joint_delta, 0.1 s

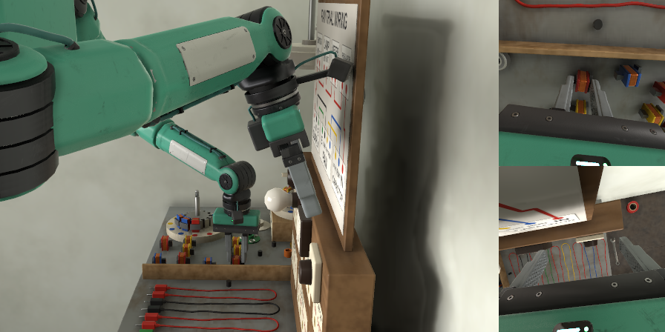R joints 70 54 -73 118 -118 86 -118, 573 -247 409, 35 0 -94, 0 -100 0, 110. L joints 16 40 -49 92 40 -75 -59, 461 289 39, 0 0 -100, -99 13 0, 25. Torso joints 896. Base. Camera 502 -928 653, -1 96 -30, 100 1 1

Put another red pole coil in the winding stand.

R500499500499500500500500 L500499499495500503498482 B500500500
